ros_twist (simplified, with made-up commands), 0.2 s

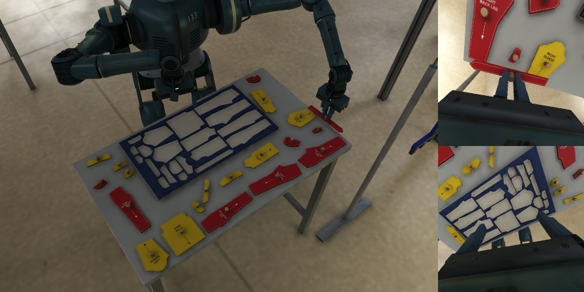R 407 -88 1057, 0 0 -100, 0 -100 0, 110. L 472 479 876, 0 0 -100, -92 -38 0, 12. Base. Camera 1270 -252 1998, -57 21 -80, 34 94 0

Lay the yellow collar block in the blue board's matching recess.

right_twist: {linear: {x: -0.002, y: -0.004, z: -0.005}, angular: {x: 0.00, y: 0.00, z: -0.04}}
right_gripper: {position: 0.070}
left_twist: {linear: {x: -0.017, y: -0.004, z: 0.000}, angular: {x: 0.00, y: 0.00, z: 0.04}}
left_gripper: {position: 0.000}
cmd_vel: {linear: {x: 0.000, y: 0.000}, angular: {z: 0.00}}
